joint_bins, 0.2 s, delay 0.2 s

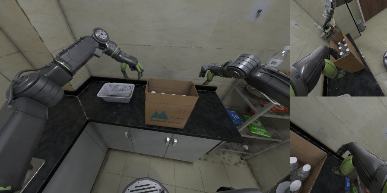R joints 77 77 -61 113 52 -69 52, 528 -401 1138, 30 -6 -95, 92 -23 30, 47, tips 15 16 124, 23 78 126, 7 78 125, -10 40 66, -21 39 59. L joints 96 12 -74 47 122 -84 -60, 561 -8 1162, -2 -14 -99, 15 98 -14, 47, tips 15 -16 124, 24 -77 126, 6 -78 125, -10 -40 66, -22 -39 60. Torso joints 466. Base. Head -7 43. Camera 104 -15 1441, 73 -9 -68, -12 -99 0

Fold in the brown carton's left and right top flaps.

128 128 128 128 128 127 128 123 128 128 128 128 128 128 128 128 128 128 128 128 128 128 128 128 128 128 128 128 128 128 126 128 128 128 128 128 128 128 128 128 128 128 128 128 128 128 128 125 125 131 128 128
